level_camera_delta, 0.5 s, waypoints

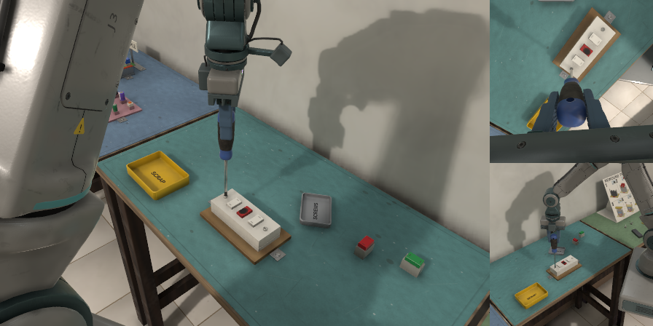R -23 372 592, 0 100 1, -10 1 -100, 31. Base. Camera 589, 1 61 79, 100 -2 0

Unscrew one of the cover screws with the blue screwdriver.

R500493502499437499491 B500500500
